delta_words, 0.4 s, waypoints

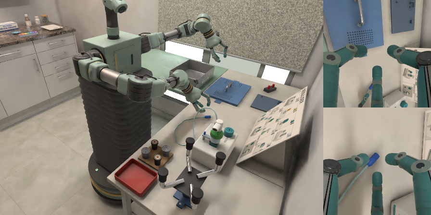R 262 635 942, 67 74 8, 44 -31 -84, 31, tips 0 -23 146, 20 12 147, -20 12 146. L 376 444 1200, 56 82 -10, 82 -57 -8, 37, tips 0 27 146, 23 -13 146, -23 -13 147. Base. Camera 705, 2 57 82, 100 -4 0

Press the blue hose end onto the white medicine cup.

R right 5 down 18 away 2 tipnear 2 ccw 3 tipright 1 open 1t500501500i500500500m500500500 L up 1 open 1t500500500i499500500m500500500 B500500500
